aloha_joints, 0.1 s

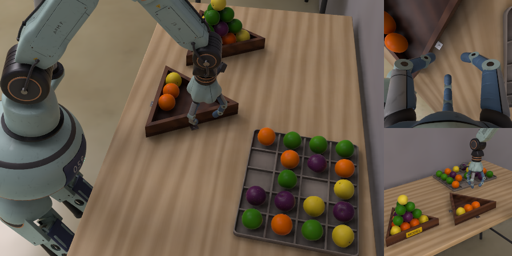R joints -19 22 114 11 37 61, 385 180 103, -7 15 -99, 62 -77 -16, 57, tips 0 -36 147, 32 19 147, -31 18 147. Torso joints 263. Base. Camera 614 -895 1113, -17 69 -70, 97 24 0
[-0.328, 0.392, 1.989, 0.194, 0.648, 1.060, 0.40, 0.000, -0.036, 0.147, 0.032, 0.019, 0.147, -0.031, 0.018, 0.147, 0.263, 0.000, 0.000, 0.000]

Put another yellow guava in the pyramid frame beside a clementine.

[-0.260, 0.430, 1.897, 0.153, 0.667, 1.078, 0.40, 0.000, -0.036, 0.147, 0.032, 0.018, 0.147, -0.031, 0.018, 0.147, 0.263, 0.000, 0.000, 0.000]
